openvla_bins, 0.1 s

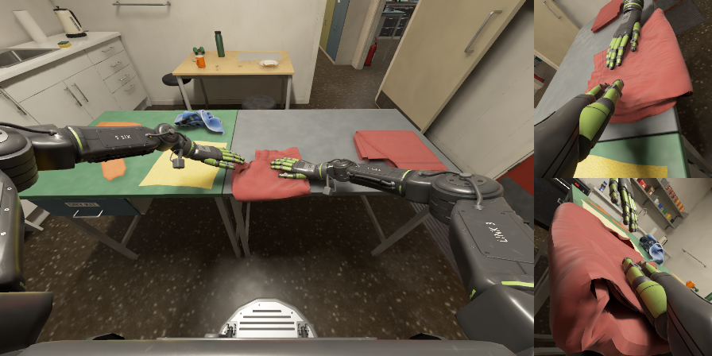R 96 16 748, -39 47 79, -82 -57 -6, 29, tips 55 104 74, 27 143 97, 5 153 102, -18 145 97, -40 123 86. L -186 -16 676, 5 65 76, -91 35 -24, 30, tips 56 -104 74, 27 -144 96, 4 -153 102, -18 -145 97, -40 -123 85. Base. Head 0 48. Camera 1327, 0 -67 -74

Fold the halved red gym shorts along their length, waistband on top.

129 130 130 128 128 128 78 128 128 128 128 128 128 128 128 128 128 128 128 128 128 128 128 128 128 128 128 128 79 128 128 128 128 128 128 128 128 128 128 128 128 128 128 128 128 128 128 128 128
